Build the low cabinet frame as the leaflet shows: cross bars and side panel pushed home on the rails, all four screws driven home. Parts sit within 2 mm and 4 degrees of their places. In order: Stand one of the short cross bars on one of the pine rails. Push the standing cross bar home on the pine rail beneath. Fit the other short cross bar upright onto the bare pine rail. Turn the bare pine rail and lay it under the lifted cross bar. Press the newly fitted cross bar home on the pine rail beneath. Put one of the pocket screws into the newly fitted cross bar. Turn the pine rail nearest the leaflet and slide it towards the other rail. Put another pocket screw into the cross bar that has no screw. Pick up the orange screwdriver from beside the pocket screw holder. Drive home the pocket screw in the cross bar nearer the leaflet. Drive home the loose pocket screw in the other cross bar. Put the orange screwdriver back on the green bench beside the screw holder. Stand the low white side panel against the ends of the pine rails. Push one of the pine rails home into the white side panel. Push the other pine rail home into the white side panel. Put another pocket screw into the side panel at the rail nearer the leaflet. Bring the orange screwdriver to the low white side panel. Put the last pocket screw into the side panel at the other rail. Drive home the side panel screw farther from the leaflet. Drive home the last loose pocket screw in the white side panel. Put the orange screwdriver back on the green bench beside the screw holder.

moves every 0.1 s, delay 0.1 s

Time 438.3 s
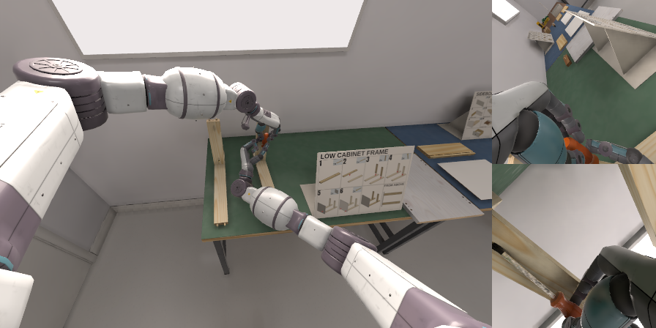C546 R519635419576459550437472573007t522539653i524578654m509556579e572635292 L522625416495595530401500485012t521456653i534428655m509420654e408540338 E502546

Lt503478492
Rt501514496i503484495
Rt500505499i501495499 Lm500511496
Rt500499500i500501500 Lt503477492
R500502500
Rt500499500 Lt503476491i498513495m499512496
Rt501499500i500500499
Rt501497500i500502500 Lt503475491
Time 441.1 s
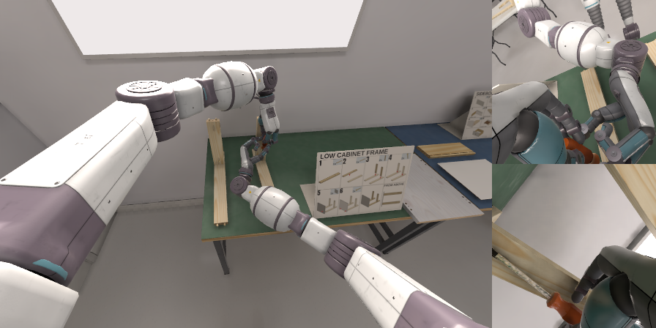C546 R519636419578472555438473574020t522530653i523586654m508554592e573637290 L522627416496595530459471587011t521456653i534429654m509420654e444552344 E502546

hold
hold
L501500500
R501500500
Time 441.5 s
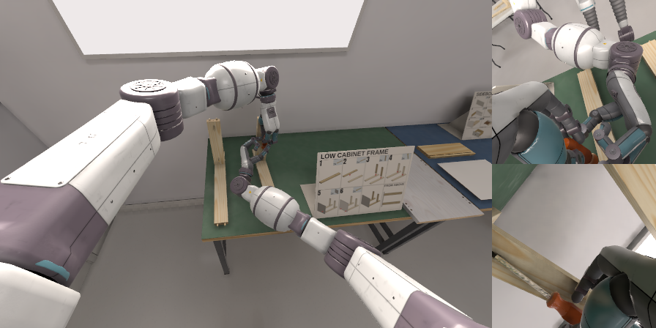C546 R519635419578471555438473574020t522530653i523586654m508554592e574637290 L522626417495595530460471587011t521456653i534429654m509421654e446552344 E502546

R501500500 L501500499
R501500500 L501500499
hold
hold
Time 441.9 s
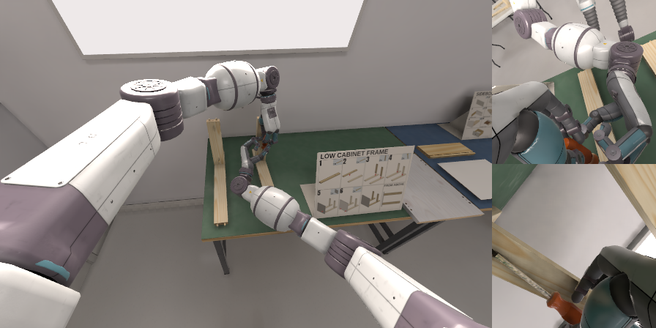C546 R520635419578471555438473574020t522530653i523586654m508554592e574637290 L522627416495595530460471587011t521456653i534429654m509421654e446552344 E502546

R495500497t500497500i500503500e500499501 L500497499
R490499493 L500495499
R486498491 L500493498
R486498490i499501500 L500493498
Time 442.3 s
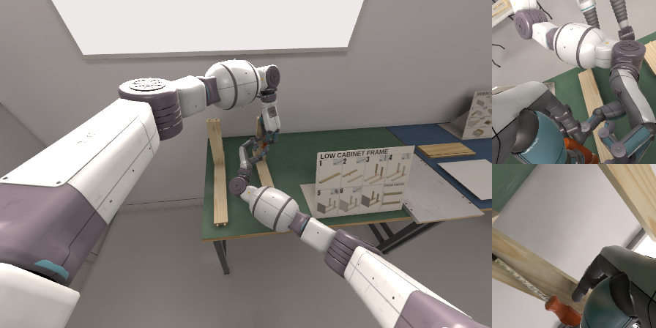C546 R517635417578472556438473574024t521527653i523589654m508554592e574637290 L522625416495595530460470587011t521456653i534429654m509421654e445551344 E502546

R487498490 L500494498
R488498491 L500495498
R492499495 L501497499
hold
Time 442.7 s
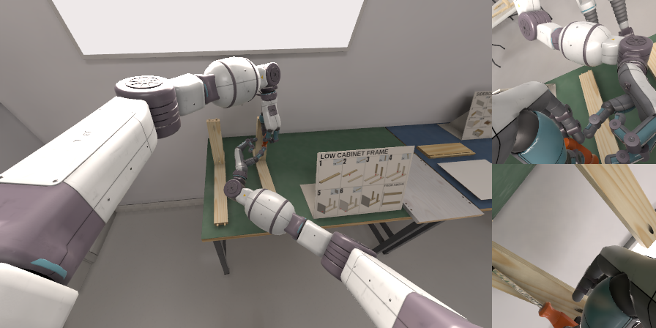C546 R512634413578472556438473574024t521527653i522589654m508554592e571638289 L522623415495595530460470587011t521456653i534429654m509421654e444550344 E502546

R500500500
L500500500
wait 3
R499500500 L499499500
hold
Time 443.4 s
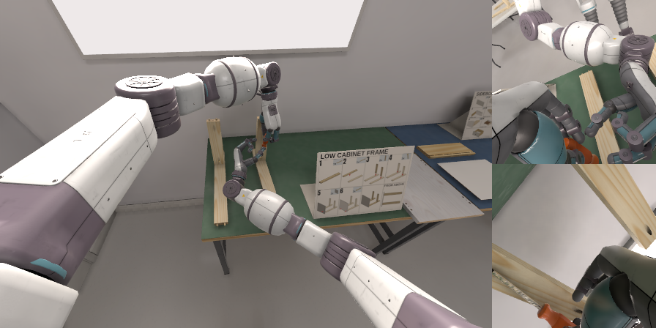C546 R512634413578472555438473574024t522527653i522589654m508554592e571638289 L522623415495595530460470587011t521456653i534429654m509421654e444549344 E502546

L499499499
hold
hold
hold
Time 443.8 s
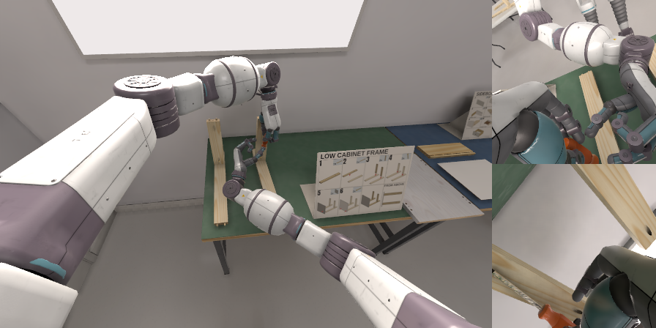C546 R512634413578472555438473574024t522527653i522589654m508554592e571638289 L522623415495595530460470587011t521456653i534429654m509421654e444549344 E502546

L500500501
L497499502499501498500
L495498504498501496500
L495500505498501496500
L498504504
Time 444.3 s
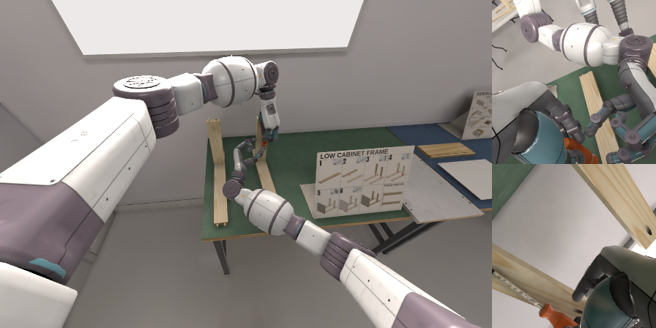C546 R512634413578472555438473574024t522527653i522589654m508554592e571638289 L521622416497596529460472588011t521456653i534429654m509421654e443550344 E502546

hold
hold
R500499499
hold
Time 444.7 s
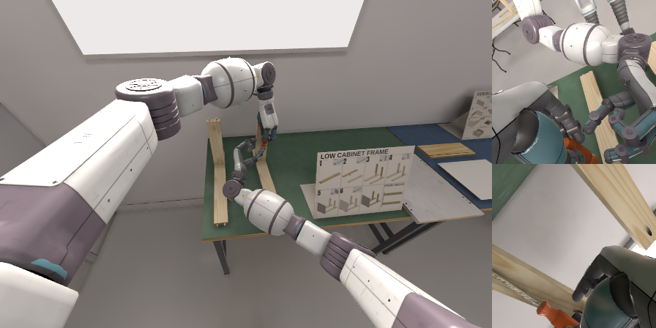C546 R512634413578472555438473574024t522527653i522589654m508554592e571638289 L521623417499596528460474588011t521456653i534429654m509421654e444551344 E502546

hold
L500502499
L500503499501500500500
L500505500
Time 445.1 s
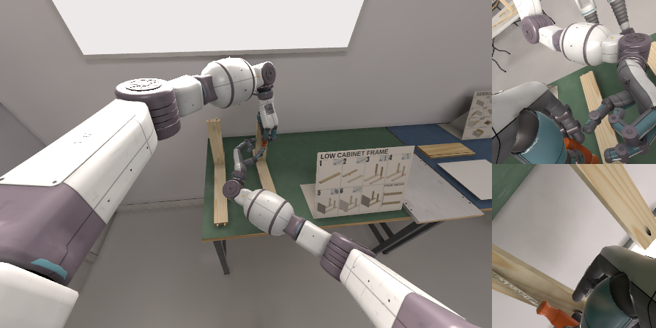C546 R512634413578472555438473574024t522527653i522589654m508554592e571638289 L521623417499596528460474588011t521456653i534429654m509421654e444551344 E502546

L500504501
L500503501
L500502501500501500500
L500503501500507502500
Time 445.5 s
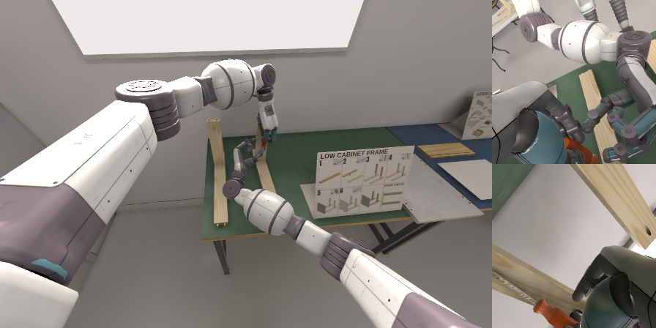C546 R512634413578471555438473574024t522527653i522589654m508554592e571638289 L521625417499596529460473588011t521456653i534429654m509421654e443552344 E502546

L500503502499515505500
L501504502499525508500
L501504503499532510500
L501504503499537512500
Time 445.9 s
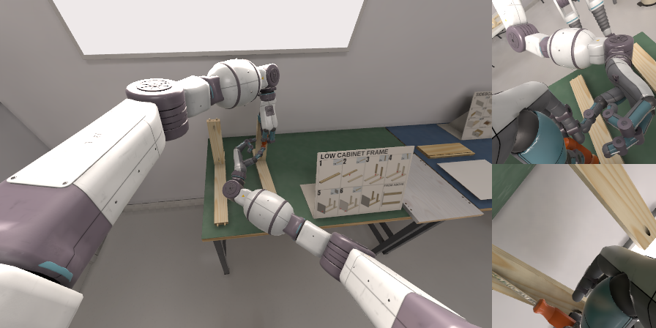C546 R512634413578471555438473574024t522527653i522589654m508554592e571638289 L521625417500596528479473594011t521456653i534429654m509421654e451551344 E502546

L501504503498537513500
L501504502499525510500
L500504502500511505500
L498503502
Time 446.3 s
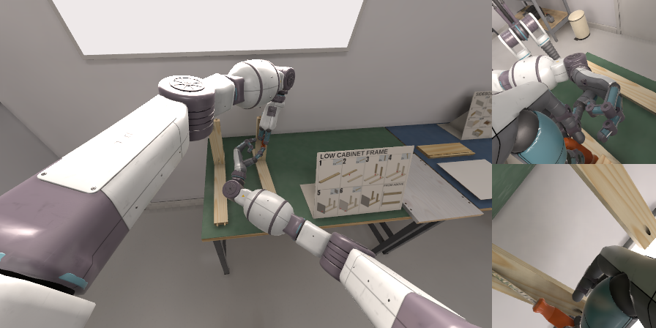C546 R511634413578472555438473574024t522527653i522589654m508554592e570638289 L521625418499597526526475593011t521456653i534429654m509421654e467549343 E502546

hold
hold
L500504503499518506500
L500505504498535511500e520503496
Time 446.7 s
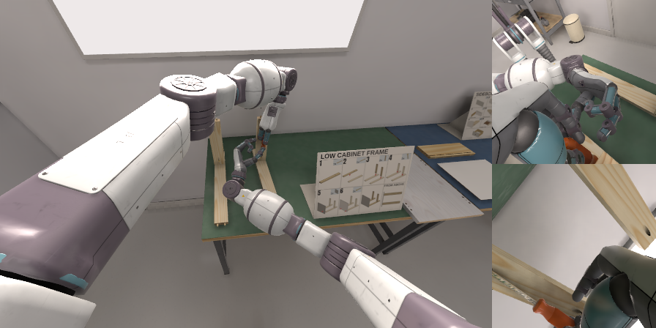C546 R512634413578471555438473574024t522527653i522589654m508554592e571638289 L521625417498596527528475593011t521456653i534429654m509421654e467549342 E502546

L502505503498545515500e515504497
L501506502498546515500e501506499
L501506502498547515500e492506501
L500506502498547515500e483508503
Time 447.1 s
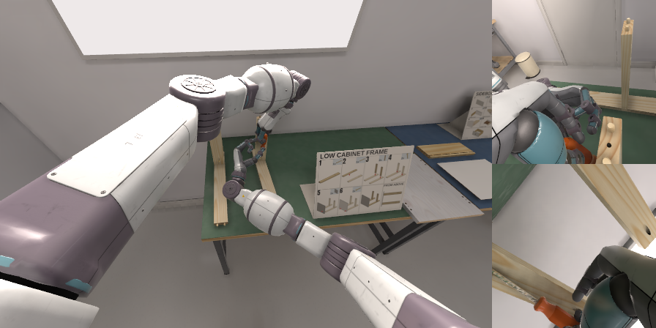C546 R512634413578472555438473574024t522527653i522589654m508554592e570638289 L521625418496597525575486564011t521456653i534429654m509421654e471549342 E502546

L501506501499547515500e477506504
L501506501499546515500e473497505
L501505501499546515500
L501506501498546515500
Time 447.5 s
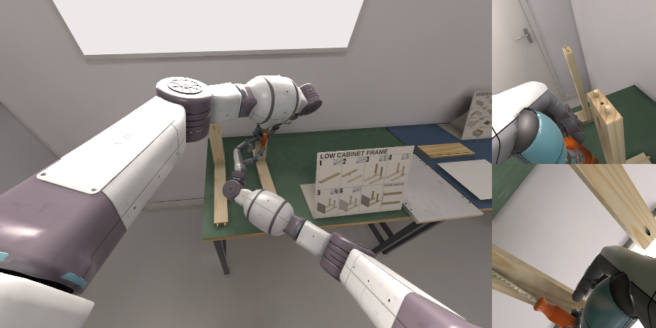C546 R512634413578471555438473574024t522527653i522589654m508554592e571638289 L522625418494596526600505506011t521456653i534429654m509421654e463550343 E502546

L500506500498547514500
L499506500497547514500e463481502
L498506499497547514500e461482501
L499506499498546514500
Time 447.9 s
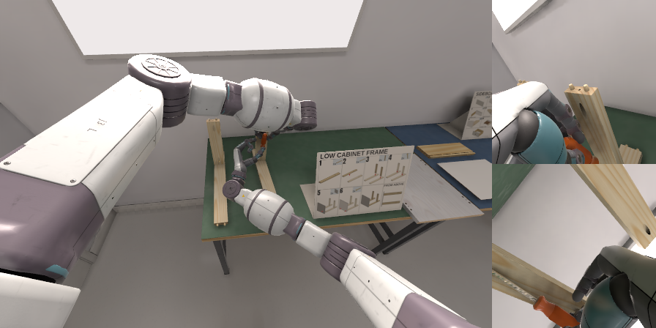C546 R512634413578471555438473574024t522527653i522589654m508554592e571638289 L522625418491596528580523445011t522456653i534428654m509421654e451540345 E502546

L498506500498547514500
L498505499498547514500
L497505499497547514500
L497505499497544512500
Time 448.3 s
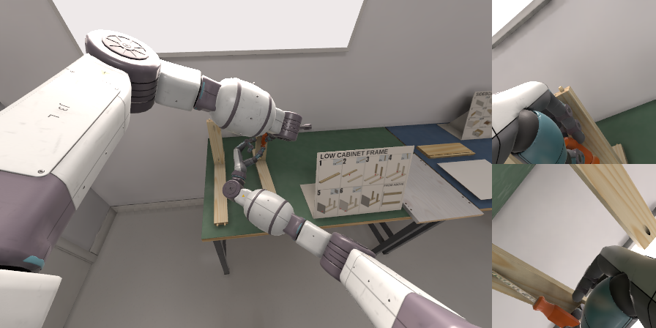C546 R512634413578471555438473574024t522527653i522589654m508554592e571638289 L522626417490595531526532409011t522456653i534428654m509421654e436531344 E502546

L497505500498529508500
L498505501499513503500
hold
hold
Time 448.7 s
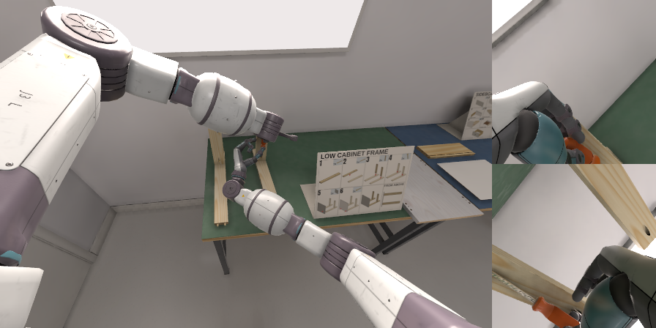C546 R512634413578471555438473574024t522527653i522589654m508554592e571638289 L522626416491594532484531406011t522456653i534428654m509421654e428524342 E502546

Li497516494
R502501503t500503500i500498500 L499505501
R507503507t500502500i500499500 L499505501500500500500
R513504510t500509499i501492499m500500498 L501505500
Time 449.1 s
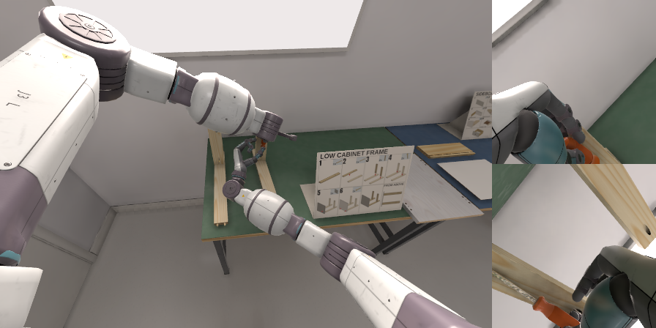C546 R512634413578471555438473574024t522527653i522589654m508554592e571638289 L522626416492594532483531406011t522456653i535428654m509421654e427524342 E502546

R515504511500499500500t500501500i500499500m500500501 L502505500501500501500
R514504510t500503500i500497500m500501500
R514504510t501509499i501492499m500500498 L501505500
R511503508t500500501i500499501m500500501 L500505501500500501500
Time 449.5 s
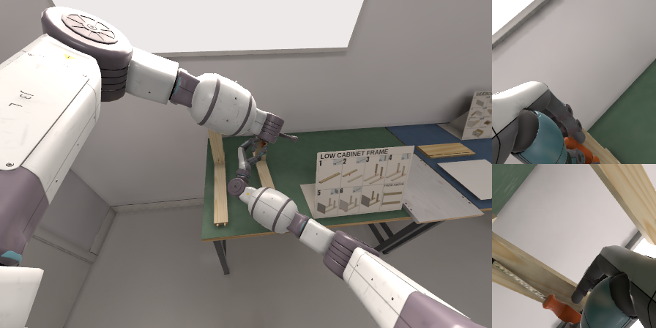C546 R517635417578471556437473573018t522532653i522586654m509554592e573637290 L523626416491594533483531407011t522456653i535428654m509421654e427524342 E502546

Rt499502501i500498501
R502501502500500500500t499496501i499503501
R500501501t500508498i501491498m500500499
Rt502518495i503482495m500500496
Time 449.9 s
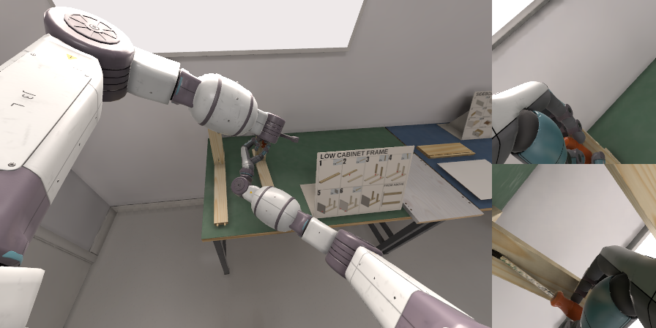C546 R520636419578471556437473573014t521534653i523583655m509554593e575636290 L523626416491594533483532407011t522456653i535428654m509421654e428524342 E502546

Rt500503500i500500501m500501500
Rt500501500i500497500
Rt501509498i502489497m500500499
Rt502518494i504479493m500500496
Ri503481494
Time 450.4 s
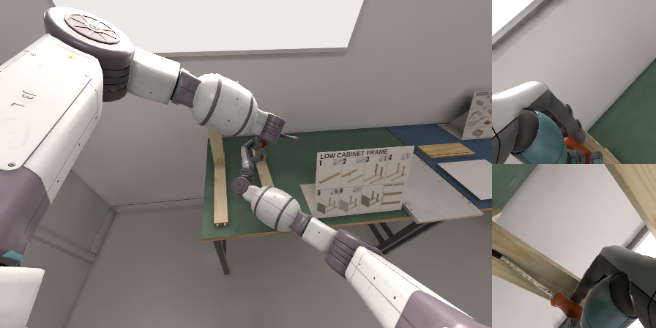C546 R520636419578471556437473573009t522538653i523581655m509555592e575636290 L523626416491594533483531407011t522456653i535429654m509421654e428524342 E502546

Rt501518495i502481494m500500496 L499504502
Ri502481494m500500496 L499503501
Rm500500496 Lt501486496i498508497m500507498
Rt502517495m500500496 L499502501t499500500i500501500m500501500
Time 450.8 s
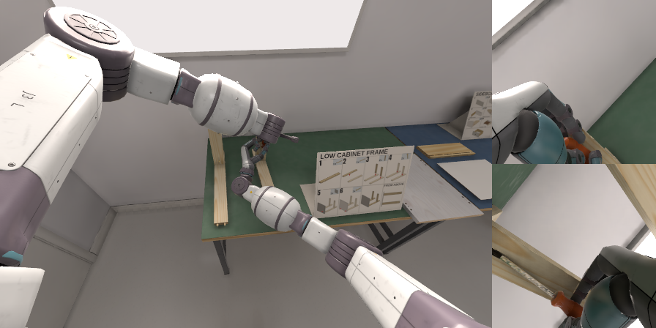C546 R520636419578471556437473573006t521540652i523579654m509555586e575636290 L523626416491594533483531407011t522456653i535429654m509421654e428524342 E502546

Rt502516495i503482494m500500496 L499501501t500501500i500499500m500499500
Ri503483495m500500496 L498501501500499499500
Rt502515495m500500497 L498501501499498498500t500500499i500499500m500499500
Rt502514496i503484496m500501497 L498500501499498498500i500498500m500499500
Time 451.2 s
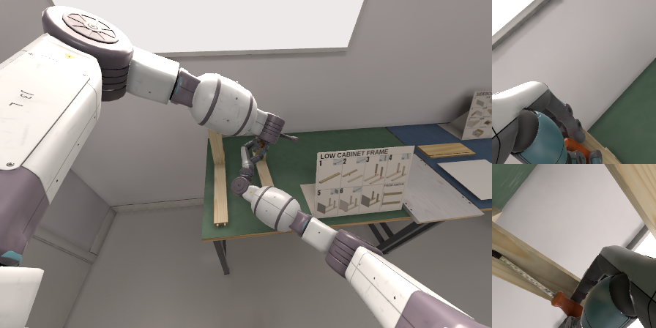C546 R520636419578471556437473573006t521540652i523579654m509555581e575636290 L523626415491594533484531406015t522459653i535427655m509419654e428524342 E502546

L499500501499499498500t500504500i500494500m500495500
L499500501500499498500t500510500i499488500m500491500
Rt502512497i502486496 L499500500499499498500t500515500i499487500m500490500
Rt501511497i501488496 L499500500499498498500t500513500i499491500
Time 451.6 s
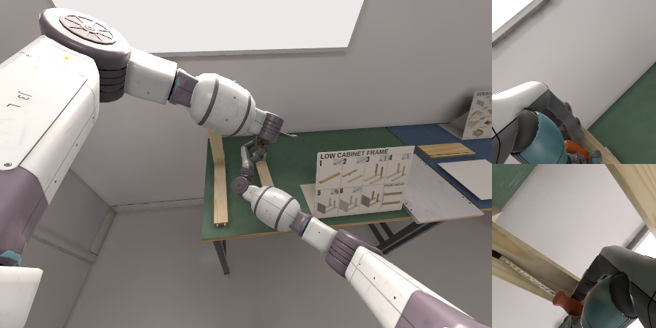C546 R520636419578471556437473573003t522542652i525576654m509556578e575636290 L522626416493594532487531406025t521463653i535422655m509415654e426525342 E502546

Rt500506499i500495499 L499499501500487494500t500509500
Rt499500501i499501501 L499500501502467488500t500501500m500498500
R500501500t499498501i499503501 L501502501502451483500t500497500e537529508
Ri499502501 L502502500502444482500t500495500m501499500
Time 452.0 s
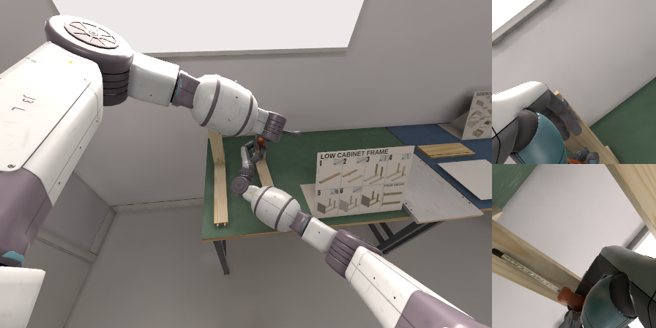C546 R520636419578471556437473573000t523549651i525568652m509556578e575636290 L522625416496595531509532406045t521476653i534413655m509408654e428528343 E502546

Rt499498501i499503501m500500502 L502501501503442483500m500501500
Rt499497501i499503501m500499504 L501501500503442484500m500502500
Rt499492502i499507502m500499514 L501502500502443484500m500503500
L500501500502443483500m500503500
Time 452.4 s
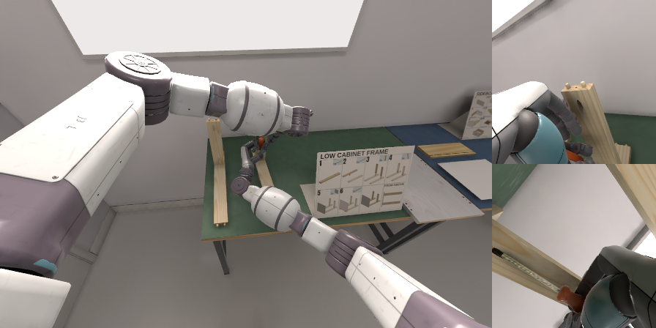C546 R520636419578471556437473573000t522546652i524571653m509555580e575636290 L522625416496595531579522443040t521471653i534413655m509409654e445542344 E502546

L500501500502443483500m500503500e543520496
L500501500502442483500e541511495
Rm500500502 L501500501503443483500
L501501500502443482500m500502500e525512495
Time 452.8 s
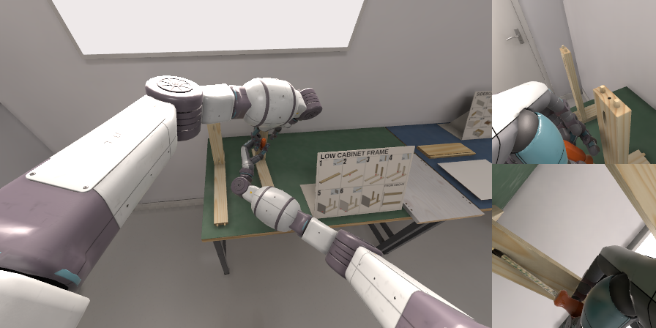C546 R520636419578471556437473573008t521538654i524577655m509555592e575636290 L522625416496595531598499517039t521471653i534413655m509411655e460550343 E502546

L500502499502445482500
Rt500507499 L501500500502447483500m499505499
Rt499509498m500500499 L501501499502449483500m499506499
Rt498511498 L502502499502447482500m498506499e477518501
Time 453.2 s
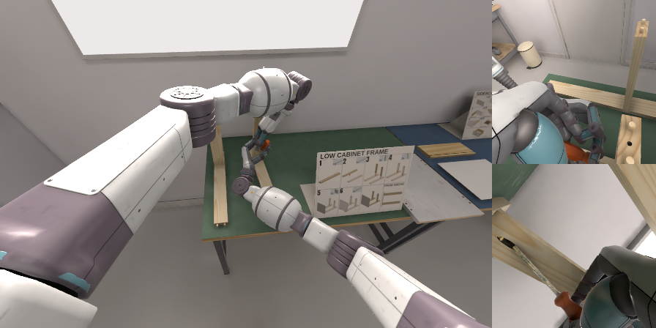C546 R521636419578471556437473573013t524532655i524577655m509554594e575636290 L521625416494595532557477579040t521471653i534413655m510410655e466555342 E502546

Rt497509498 L500501500503444481500
Rt499503499 L498501500503443480500m500499500
Rt500498500 L497499501503443480500
Rt500496501 L497499500503444480500
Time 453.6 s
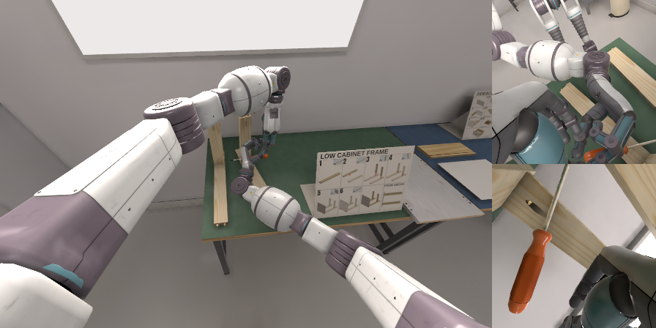C546 R520636419578471556437473573002t521543653i524577655m509554593e575636290 L522626416493595532481468593037t521471653i534413655m508415654e453562342 E502546

L498499500503444480500m500499500
L499499499503446480500
L499499499503448480500e440534479
L500500499503450480500e453545474
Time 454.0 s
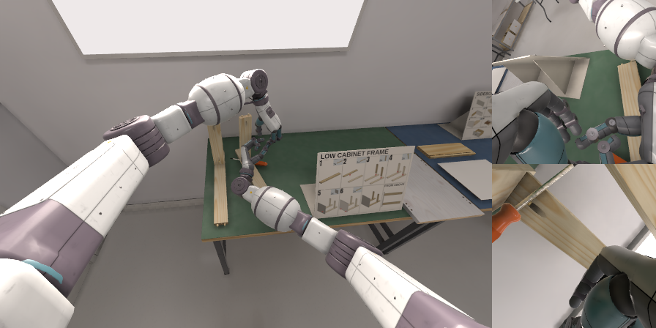C546 R520636419578471556437473573006t521539653i524577655m509554593e575636290 L522625416492595531416477549038t521471653i534413655m509413654e426573338 E502546

L500501499504452481500e471562468
L500500499503465486500e487554473
L500500500502483493500
hold
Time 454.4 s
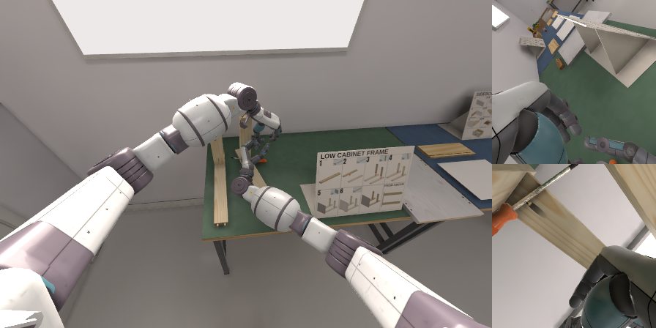C546 R520636419578471556437473573006t521539653i524577655m509554593e575637290 L522626415495595530401498488038t521471653i534413655m509413654e414593328 E502546

hold
hold
hold
hold
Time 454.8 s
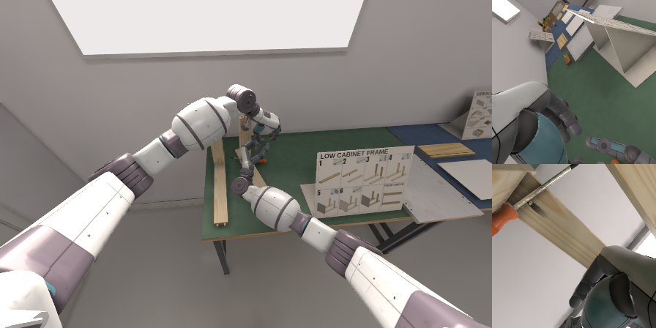C546 R520636419578471556437473573006t521539653i524577655m509554593e575636290 L522626416495595531401500484038t521471653i534413655m509413654e414595327 E502546

hold
R500500500
L500500500
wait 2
L497490496500499501500
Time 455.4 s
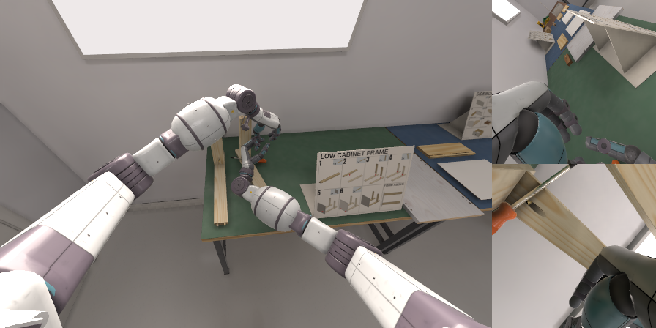C546 R520636419578471556437473573006t521539653i524577655m509554593e575636290 L522626416495595531401500485038t521471653i534413655m509413654e414595327 E502546

R500500500500500501500t501497500i500503500 L494478492
R500500499497500505500t500493500i499507500 L490464487500498502500
R499503497494500510500t501490500i499510500 L488458483500498502500
R499506496490500516500t500491500i499509500e498506493 L486453482499498502500
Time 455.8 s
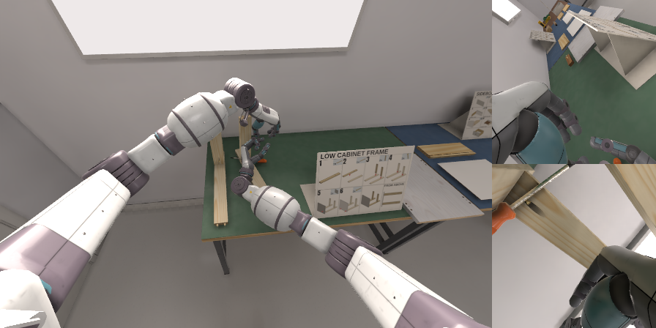C546 R520636419578474556438472573010t521536653i523580655m509554593e574637290 L519618413493595531401499483038t521471653i534413655m509413654e411592328 E502546

R499507496487501521500 L485451482499499502500
R500507498486502523500 L486452482499499502500
R499509498485503523500 L487454482499499502500
R500508499486503523500 L488461485499498502500
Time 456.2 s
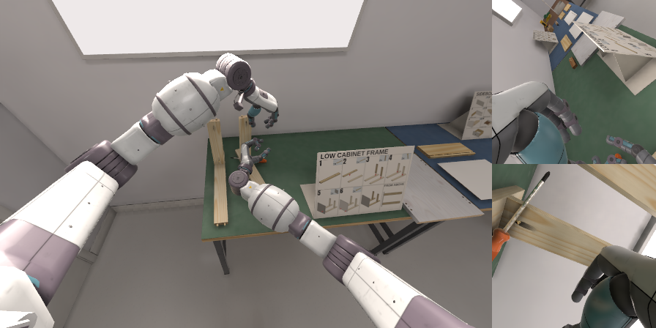C546 R520640418582504557446470579023t521528653i523588655m509554593e572639286 L514599406490595531402496481038t521471653i534413655m509413654e405584329 E502546

R500508500486503524500 L491469489
R502507501487504524500e489503499 L495484494
R501508501488504524500e489502500
R503507502489503525500e491502500
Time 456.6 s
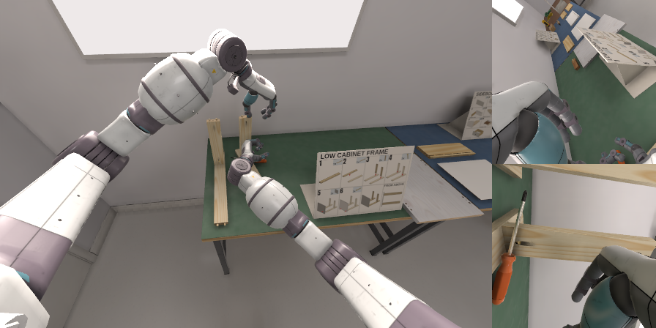C546 R520645417577541549460470587023t521528653i522589655m509554593e567642285 L510586401488595530402495479038t521471653i534413655m509413654e402578330 E502546

R503507502489503526500e500498503 L500500501
R504506503490503526500e514490511
R504505504491502525500e523486514
R504507505491501526500e523488511
